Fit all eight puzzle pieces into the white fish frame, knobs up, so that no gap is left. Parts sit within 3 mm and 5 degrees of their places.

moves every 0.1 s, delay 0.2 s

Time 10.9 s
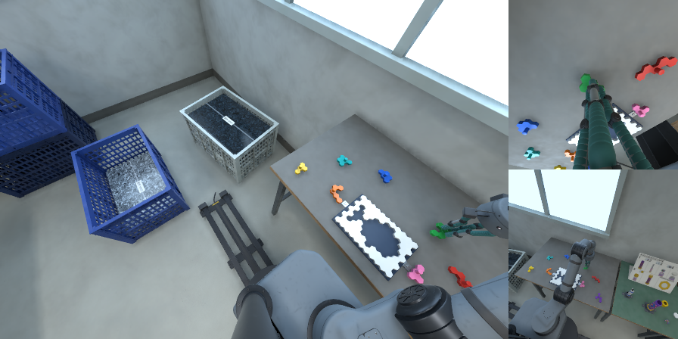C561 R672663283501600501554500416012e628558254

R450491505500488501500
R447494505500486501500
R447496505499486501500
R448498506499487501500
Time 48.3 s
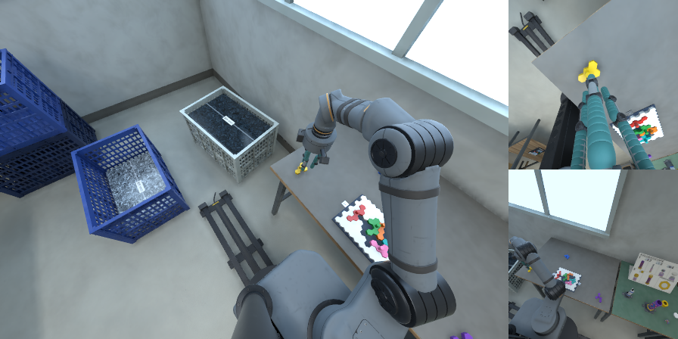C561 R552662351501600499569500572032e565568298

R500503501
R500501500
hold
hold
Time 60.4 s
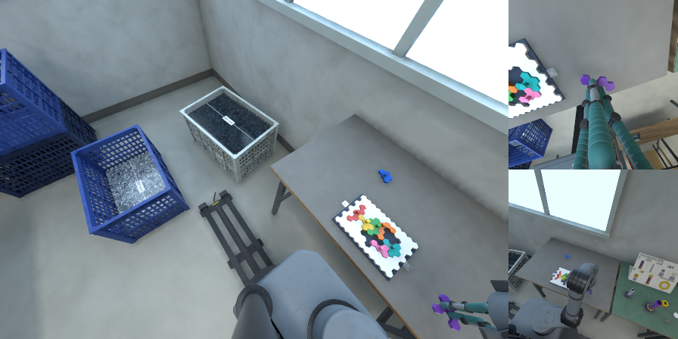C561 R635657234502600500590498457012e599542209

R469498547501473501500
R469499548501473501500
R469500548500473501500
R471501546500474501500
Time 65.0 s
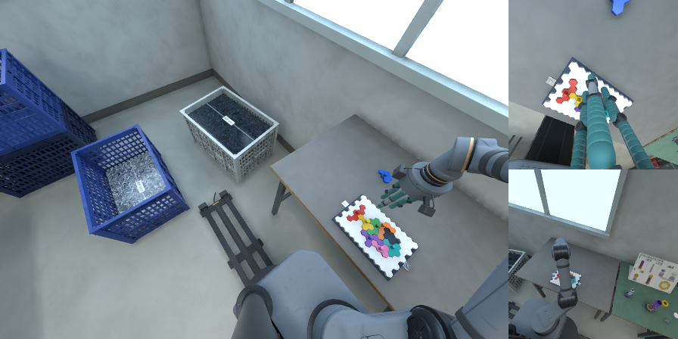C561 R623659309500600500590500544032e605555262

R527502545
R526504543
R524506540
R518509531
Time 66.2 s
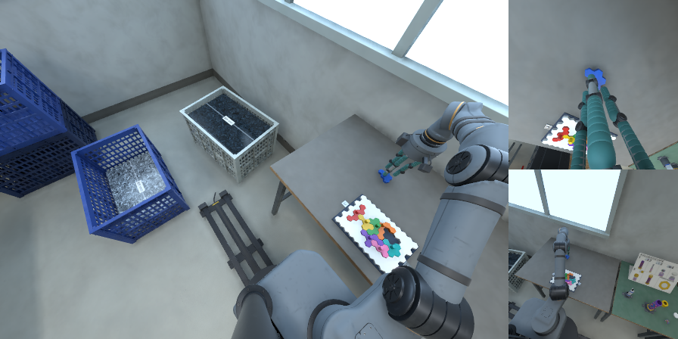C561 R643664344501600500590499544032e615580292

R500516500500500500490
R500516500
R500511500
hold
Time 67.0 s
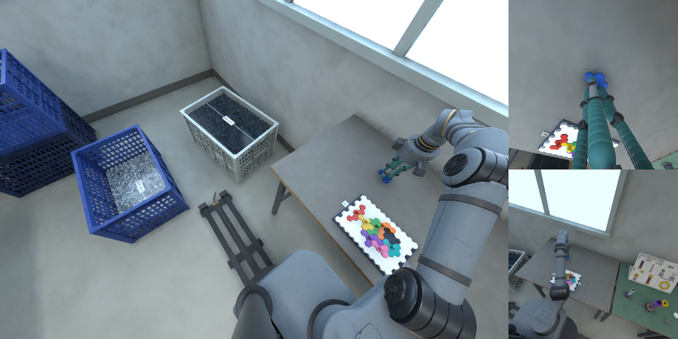C561 R643671344500600500590499544022e616582293

hold
hold
hold
hold
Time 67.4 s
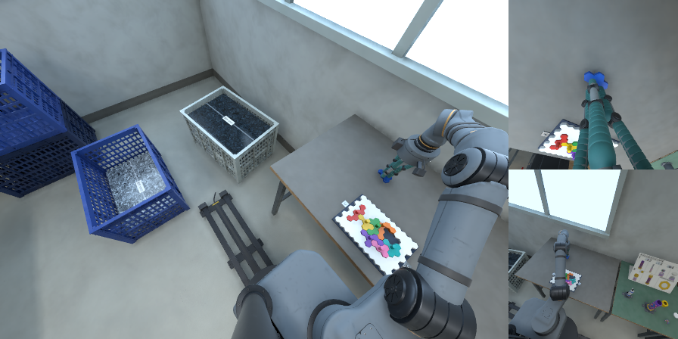C561 R643670344501600500590499544013e616582293

hold
hold
R500491500
R500481500
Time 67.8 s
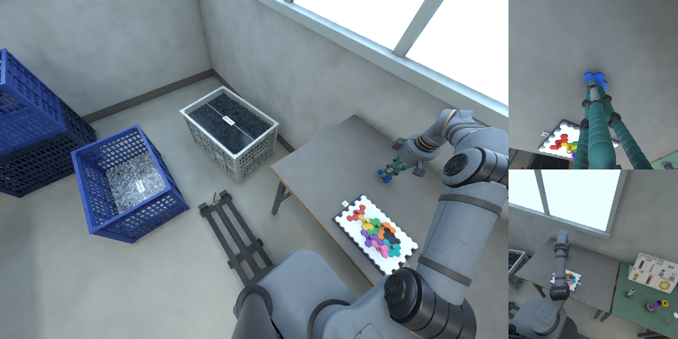C561 R643670344500600500590499544012e616582293

R499476497500503500500
R497477493500508500500
R496482484500519500500e499484484
R494485476500529500500
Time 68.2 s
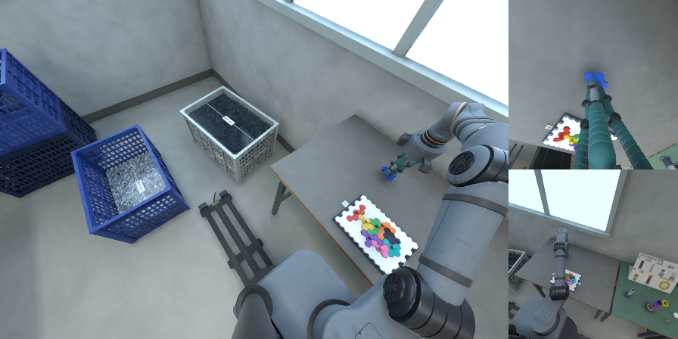C561 R643663343501600501591499541012e615579291

R493490470500535501500
R491494467500539501500
R490497466499541501500
R490498466499541501500
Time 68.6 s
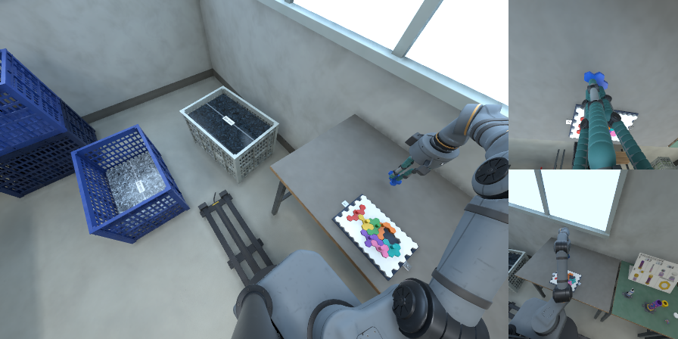C561 R640657332501600501600499499012e614570282

R491499466499541501500
R491499467500542501500
R491499466500542500500
R491498466499541500500
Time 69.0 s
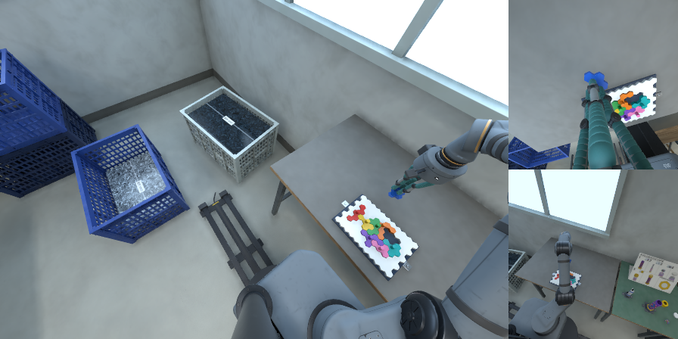C561 R636657318501600501581500441012e612561270

R491498467499541501500
R491499467500542501500
R491499466500542500500
R490499466499542501500
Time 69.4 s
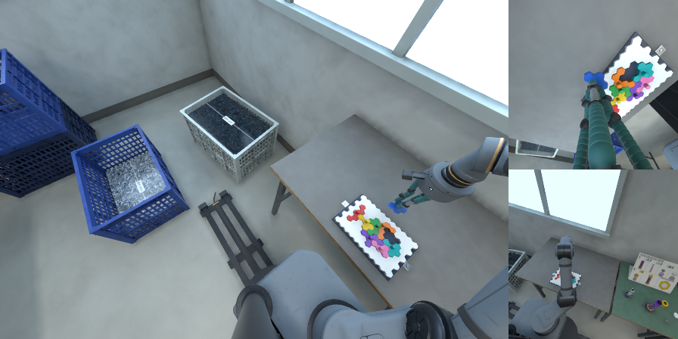C561 R632656302501600501525501403012e608552255

R491500467499540501500e495492475
R492502469499537501500
R493504473500532500500
R494505480500526500500
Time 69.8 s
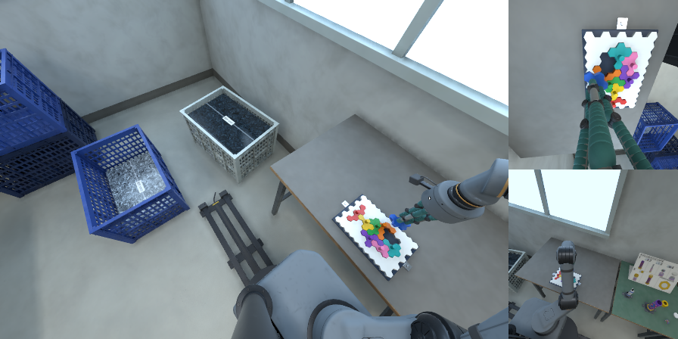C561 R629656289501600501472501404012e606549247

R496508486499518500500
R498509491499512500500
R499508495500506501500
R500505499
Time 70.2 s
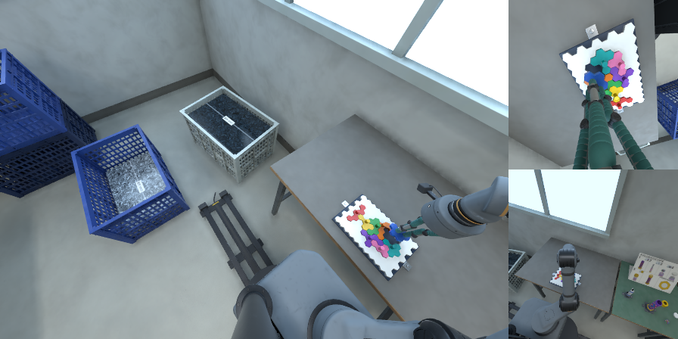C561 R627659281501600500442501419012e605547241

R500503499500500500500
R500502500
hold
hold
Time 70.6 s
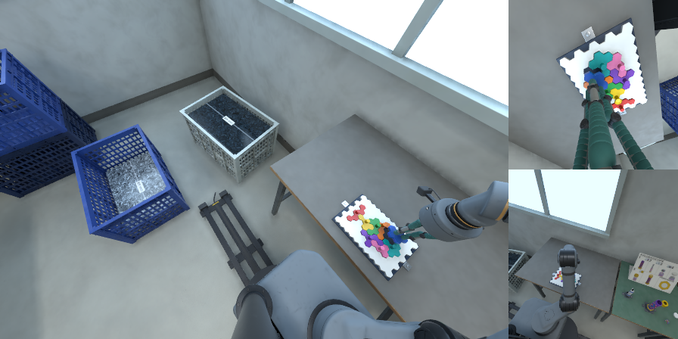C561 R627661280501600501439501421012e605548241

hold
R501503500
R501507500
R501511500
R501513500
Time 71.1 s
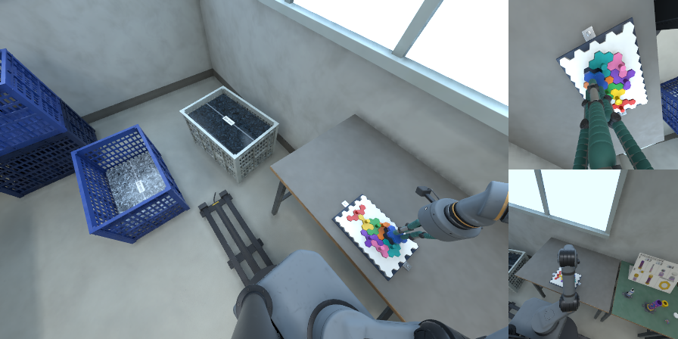C561 R627662280501600501439501421012e606548242

R500512500
R500509500
R500507500
R500506500
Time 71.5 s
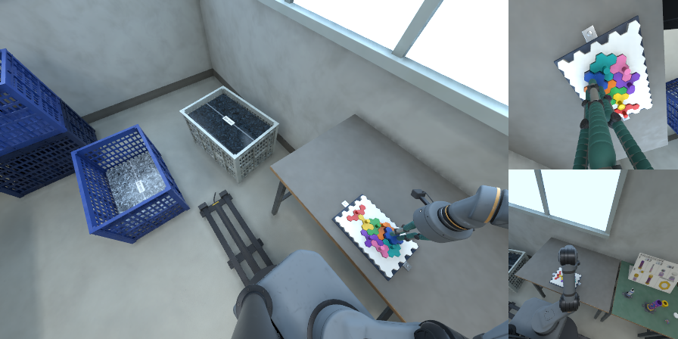C561 R627667280500600500439501421012e607550245

R500504500
hold
hold
R500500500500500500510
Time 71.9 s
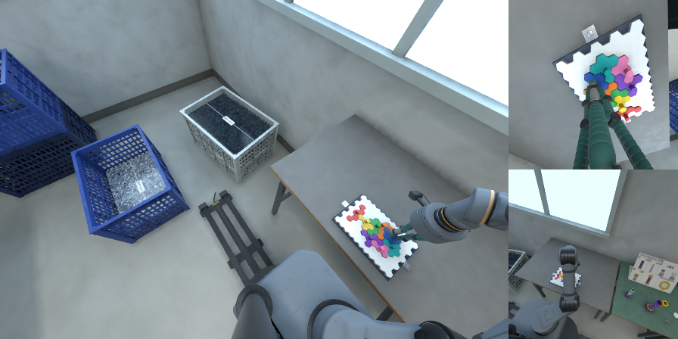C561 R627669280501600501439501421012e608551246

R500500500500500500507
hold
hold
hold
hold
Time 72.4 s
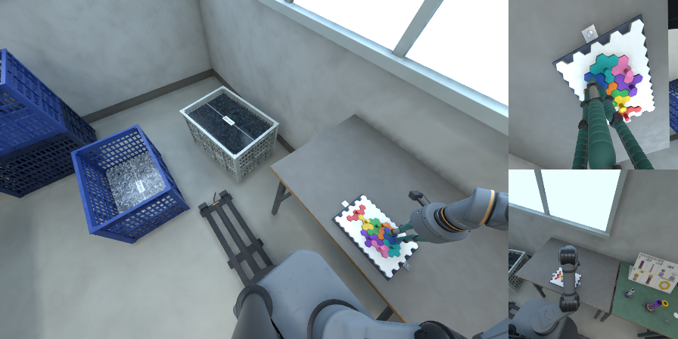C561 R627669280501600501439501421019e608551246

R500491500
R500480500500500500540
R500466500500500500540
R499458500500500500540
R500454500500500500540
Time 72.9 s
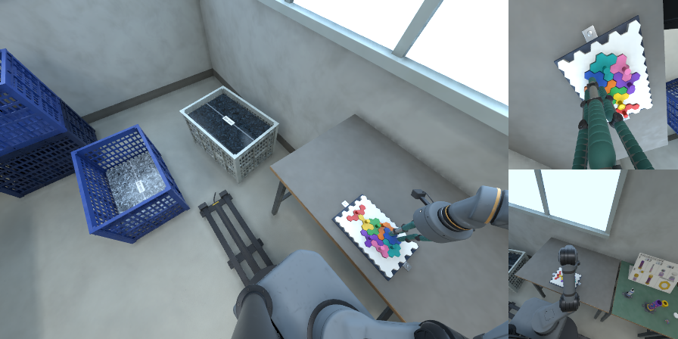C561 R627665280501600501439501421019e607549243

R500456500499500500540
R500463500499500500540
R500472501499500501533
R500481500
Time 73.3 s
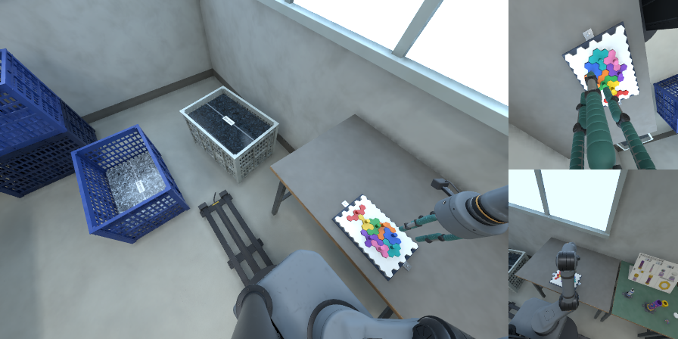C561 R627646280501600501439502421047e601543235

R500489500
hold
R500499500
hold
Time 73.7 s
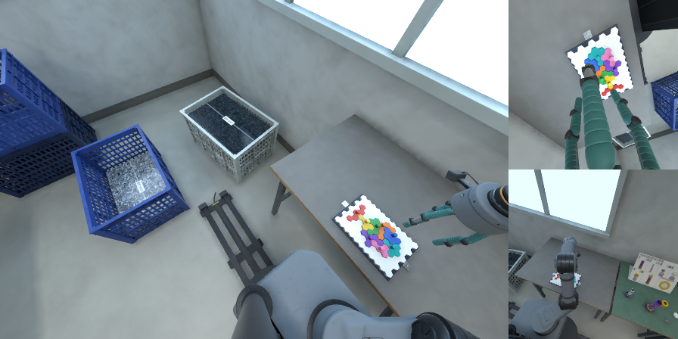C561 R627637280500600501439501421080e599542232

hold
hold
hold
hold
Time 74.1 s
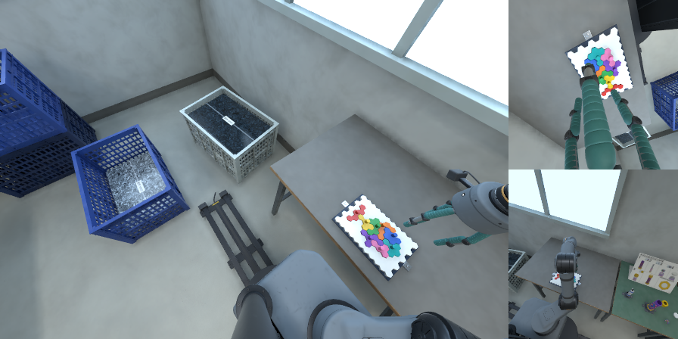C561 R627637280500600500439501421080e599542232

hold
hold
hold
hold
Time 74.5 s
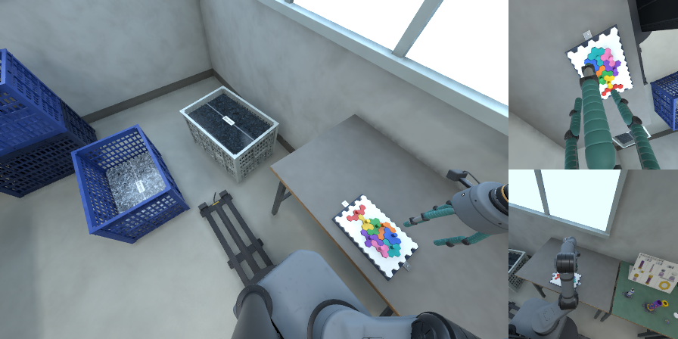C561 R627637280500600500439500421080e599542232

done
